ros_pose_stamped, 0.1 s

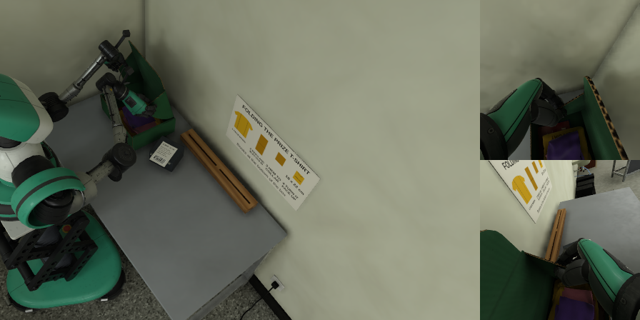R 572 72 249, 78 7 -62, -9 -97 -22, 0, tips 16 43 122, 20 55 125, 5 58 125, -13 61 122, -28 55 109. L 593 321 255, 50 -17 -85, 8 -97 24, 0, tips 15 -39 124, 18 -51 125, 4 -52 124, -12 -52 120, -27 -50 109. Base. Camera -49 -825 1534, 48 30 -82, 74 -64 19
right_pose: {position: {x: 0.5717, y: 0.0720, z: 0.2486}, orientation: {x: -0.896, y: 0.088, z: -0.428, w: 0.080}}
right_gripper: {position: 0.0000}
right_thumb: {thumb_x: 0.0165, thumb_y: 0.0432, thumb_z: 0.1220}
right_index: {index_x: 0.0199, index_y: 0.0554, index_z: 0.1247}
right_middle: {middle_x: 0.0045, middle_y: 0.0583, middle_z: 0.1250}
right_ring: {ring_x: -0.0131, ring_y: 0.0614, ring_z: 0.1218}
right_little: {little_x: -0.0276, little_y: 0.0552, little_z: 0.1091}
left_pose: {position: {x: 0.5925, y: 0.3205, z: 0.2548}, orientation: {x: 0.959, y: 0.071, z: 0.253, w: 0.109}}
left_gripper: {position: 0.0000}
left_thumb: {thumb_x: 0.0154, thumb_y: -0.0387, thumb_z: 0.1239}
left_index: {index_x: 0.0183, index_y: -0.0509, index_z: 0.1247}
left_middle: {middle_x: 0.0043, middle_y: -0.0520, middle_z: 0.1240}
left_ring: {ring_x: -0.0118, ring_y: -0.0523, ring_z: 0.1202}
left_little: {little_x: -0.0273, little_y: -0.0501, little_z: 0.1095}
base: {forward: 0.0000, left: 0.0000, turn_left: 0.000}

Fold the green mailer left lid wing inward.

right_pose: {position: {x: 0.5606, y: 0.0740, z: 0.2370}, orientation: {x: -0.883, y: 0.085, z: -0.455, w: 0.083}}
right_gripper: {position: 0.0006}
right_thumb: {thumb_x: 0.0225, thumb_y: 0.0659, thumb_z: 0.1099}
right_index: {index_x: 0.0196, index_y: 0.0444, index_z: 0.1205}
right_middle: {middle_x: 0.0047, middle_y: 0.0503, middle_z: 0.1216}
right_ring: {ring_x: -0.0129, ring_y: 0.0596, ring_z: 0.1212}
left_pose: {position: {x: 0.5818, y: 0.3216, z: 0.2481}, orientation: {x: 0.947, y: 0.072, z: 0.290, w: 0.114}}
left_thumb: {thumb_x: 0.0232, thumb_y: -0.0706, thumb_z: 0.1072}
left_index: {index_x: 0.0193, index_y: -0.0409, index_z: 0.1207}
left_middle: {middle_x: 0.0047, middle_y: -0.0452, middle_z: 0.1210}
left_ring: {ring_x: -0.0118, ring_y: -0.0503, ring_z: 0.1202}
left_little: {little_x: -0.0272, little_y: -0.0500, little_z: 0.1094}
base: {forward: -0.0001, left: -0.0001, turn_left: 0.000}
